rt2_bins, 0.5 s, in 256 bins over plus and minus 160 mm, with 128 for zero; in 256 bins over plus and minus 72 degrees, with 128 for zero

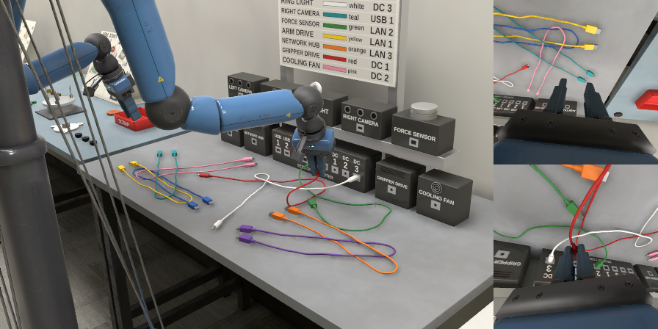R 519 -323 87, 36 18 -91, -49 87 -2, 11. L 306 225 175, 34 -5 -94, 13 99 0, 34. Base. Camera -470 -1243 654, 59 72 -38, 76 -65 -5

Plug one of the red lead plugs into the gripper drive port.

0 152 34 117 131 127 86 255 128 128 128 128 128 128 163 128 128 128
